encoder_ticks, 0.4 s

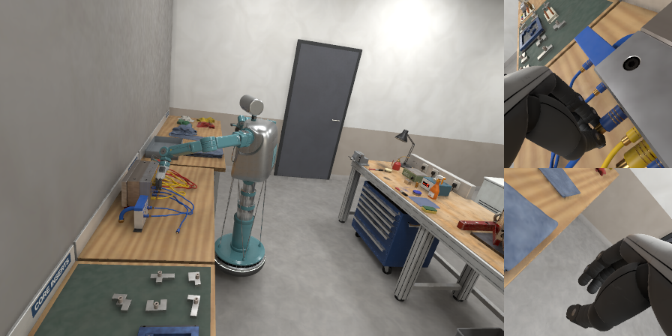R joints 117 110 -114 140 47 -101 96, 273 -505 238, 0 0 -100, 35 -94 0, 28, tips 15 25 125, 21 69 125, 4 68 125. L joints 98 64 -119 69 68 -80 123, 450 620 153, 8 -2 -100, 34 -94 4, 3, tips 13 -32 124, 21 -50 126, 4 -48 126. Torso joints 404. Base. Camera -358 2105 989, 15 -92 -36, -97 -22 14
3382,3303,750,3646,2580,899,3139,28,15,25,125,21,69,125,4,68,125,3159,2777,695,2830,2819,1134,3443,3,13,-32,124,21,-50,126,4,-48,126,404,0,0,2048

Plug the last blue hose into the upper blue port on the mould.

3382,3294,747,3642,2582,898,3144,28,15,25,125,21,69,125,4,69,125,3146,2740,707,2767,2828,1151,3424,0,22,-78,99,18,-20,108,6,-31,115,404,0,0,2048
